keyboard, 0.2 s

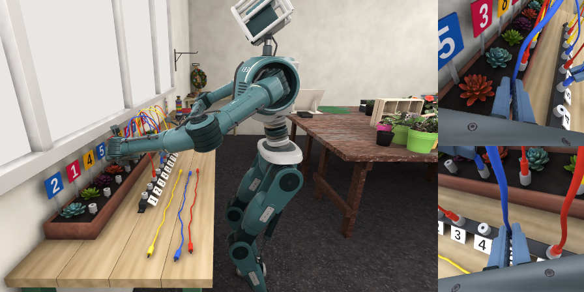R -252 379 976, -64 66 -38, -50 1 86, 6. L -365 348 858, -25 49 84, 96 3 28, 6. Base. Camera 466, 0 33 94, 100 -1 0

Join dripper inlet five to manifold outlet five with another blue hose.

R> f1 l1 x6 L> x6
